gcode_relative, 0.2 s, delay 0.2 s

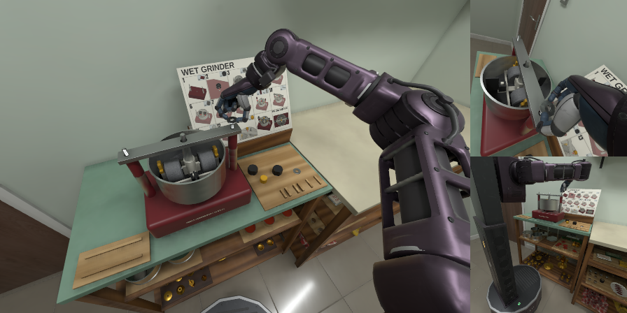R 534 -59 1109, -19 11 -98, 50 86 0, 14, tips 14 20 91, 14 56 92, 5 38 54, -8 35 48, -18 35 43. Base. Head -8 46. Camera 132 -13 1392, 69 -9 -72, -14 -99 0

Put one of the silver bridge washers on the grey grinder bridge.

G91 G1 X-0.2 Y0.0 Z-7.4 A0.0 B0.0 C0.0 S0.0
